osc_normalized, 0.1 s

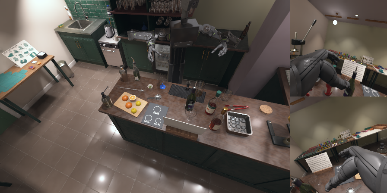R 476 -291 440, 63 60 -50, 69 -72 1, 81, tips 13 -10 103, 18 89 104, 3 90 105, -11 90 102, -24 88 86. L 501 182 450, 43 -77 -47, -90 -33 -28, 63, tips 13 0 104, 20 -76 106, 5 -76 105, -8 -34 56, -18 -33 50. Base. Camera 1430 -316 1141, -61 -8 -79, 0 99 -10

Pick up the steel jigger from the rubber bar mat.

[0.000, 0.000, 0.000, 0.000, 0.000, 0.000, -1.00, 0.000, 0.000, 0.000, 0.000, 0.000, 0.000, 0.000, 0.000, 0.000, 0.000, 0.000, 0.000, 0.000, 0.000, 0.000, 0.031, -0.079, -0.141, -0.016, 0.011, 0.060, -0.10, 0.000, -0.097, 0.000, 0.000, 0.050, 0.000, 0.000, 0.050, -0.006, 0.000, 0.000, -0.015, 0.000, 0.000, 0.000, 0.000, 0.000, 0.000]
